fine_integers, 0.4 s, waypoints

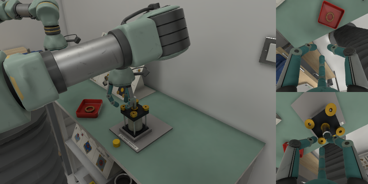R 483 -68 147, 0 0 -100, -90 -43 0, 32, tips 0 -24 146, 20 12 146, -21 12 146. L 411 260 219, -1 0 -100, 0 -100 0, 34, tips 0 25 146, 21 -13 147, -22 -13 147. Base. Camera 81 -571 566, 60 63 -50, 71 -70 -3
48291,-6820,14700,26517,-16777,-18,3173,0,-2385,14620,2013,1240,14633,-2099,1184,14646,41063,25957,21894,31374,-32,-90,3416,0,2512,14639,2149,-1251,14684,-2176,-1283,14701,0,0,0

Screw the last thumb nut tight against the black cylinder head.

48220,-6826,13295,29207,-11483,-106,3164,0,-2378,14624,2028,1236,14628,-2098,1161,14654,41079,25960,21878,31385,-33,-93,3494,0,2491,14716,2183,-1261,14695,-2162,-1285,14706,-5,69,3
